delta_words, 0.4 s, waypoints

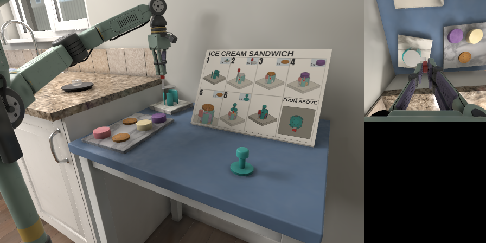R -95 153 979, 0 100 -2, -58 -1 -81, 11. Base. Camera 338, -2 37 93, 100 5 0

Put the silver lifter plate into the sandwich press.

R left 4 down 9 away 21 tipaway 1 cw 8 close 4
